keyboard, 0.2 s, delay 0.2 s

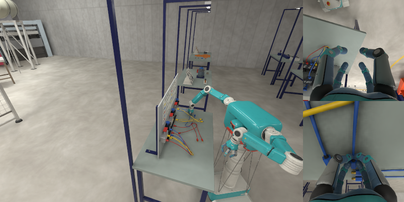R 531 1214 1777, 6 97 23, -45 -18 87, 15, tips 0 -10 124, 9 0 124, 0 18 123, -18 0 123. L 556 911 801, -21 98 2, 65 15 -75, 44, tips 0 28 123, 29 0 123, 0 -29 123, -29 0 123. Base. Camera 1230, -1 48 88, 100 2 0

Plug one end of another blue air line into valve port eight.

R> r18 w1 x15 thumb 0 -4 5 index 4 0 8 middle 0 5 7 ring -5 0 7
